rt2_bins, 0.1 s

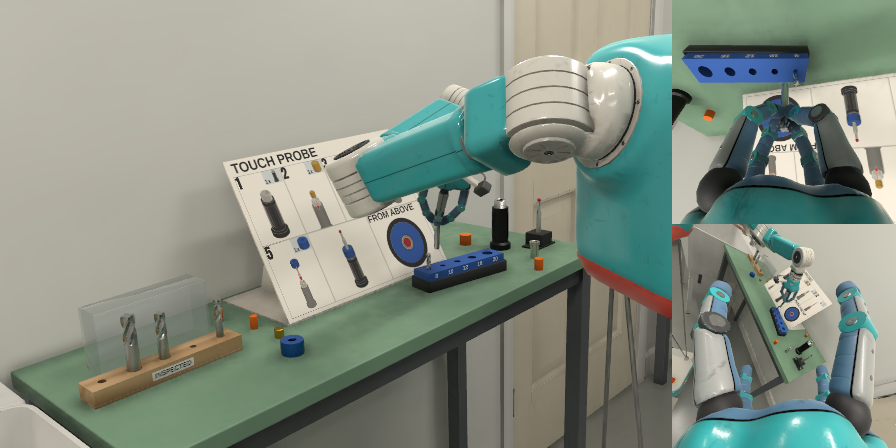R 379 -258 309, 16 97 -17, 97 -19 -14, 126, tips 0 -73 123, 72 0 123, 0 72 123, -72 0 123. L 538 227 132, 30 11 -95, -87 44 -23, 3, tips 0 9 122, 8 0 122, 0 -8 123, -9 0 122. Base. Camera -744 698 493, 94 -21 -26, -23 -97 -6

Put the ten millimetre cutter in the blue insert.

0 128 128 128 128 128 128 0 128 128 128 128 128 128 128 128 128 128 128 128 129 127 121 128 128 128 255 128 129 129 128 128 129 128 128 127 127 128 129 128 128 128
